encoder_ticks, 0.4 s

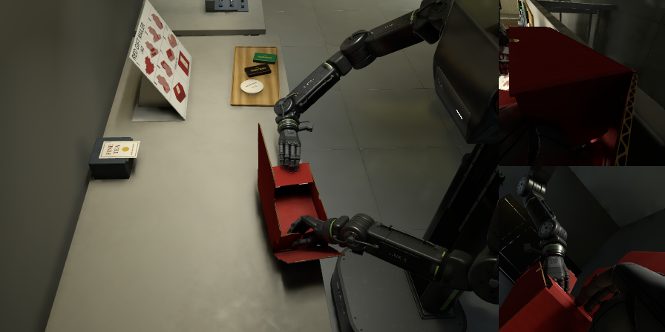R joints 35 40 -69 67 -24 58 56, 455 -99 82, 9 69 -71, -1 72 70, 36, tips 13 17 104, 18 64 105, 4 67 105, -10 63 102, -23 64 92. L joints 6 35 -44 98 18 -25 -52, 475 125 26, 73 16 -66, -14 99 8, 0, tips 14 -34 103, 18 -44 105, 5 -42 105, -10 -41 101, -22 -39 91. Torso joints 821. Base. Camera 643 766 991, -5 -69 -72, -100 6 1
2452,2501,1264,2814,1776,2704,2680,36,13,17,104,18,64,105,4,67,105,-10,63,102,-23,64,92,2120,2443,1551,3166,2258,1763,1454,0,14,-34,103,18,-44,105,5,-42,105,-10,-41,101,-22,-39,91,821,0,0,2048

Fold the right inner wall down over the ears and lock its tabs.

2505,2495,1207,2822,1705,2670,2734,15,13,23,104,18,59,105,4,61,105,-10,57,102,-23,59,92,2115,2439,1552,3150,2249,1785,1450,0,18,-72,77,16,-23,93,4,-31,98,-9,-38,100,-22,-39,91,820,0,0,2048
